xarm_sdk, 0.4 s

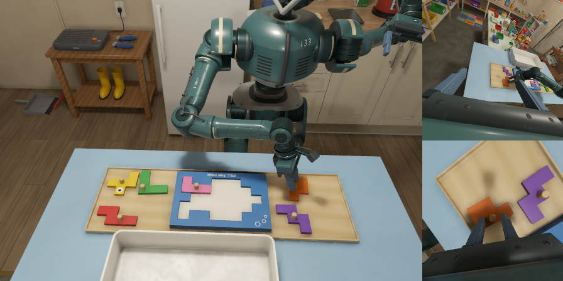R 440 30 44, 14 30 -94, 92 -39 1, 34. L 237 331 385, 84 -23 -50, -17 -97 17, 110. Base. Camera 1092 -220 847, -72 -2 -69, -3 100 0
right.set_servo_cartesian([440.4, 29.6, 43.8, 179.5, -19.5, 67.4])
right.set_gripper_position(265)
left.set_servo_cartesian([236.7, 330.6, 385.3, 161.0, -58.2, 6.5])
left.set_gripper_position(850)
base.move(0.0, 0.0, 0.0)

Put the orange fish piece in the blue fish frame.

right.set_servo_cartesian([442.5, 33.1, 36.5, 179.5, -19.5, 67.5])
left.set_servo_cartesian([236.8, 330.4, 385.3, 161.0, -58.2, 6.6])
base.move(-0.1, -0.2, 0.0)
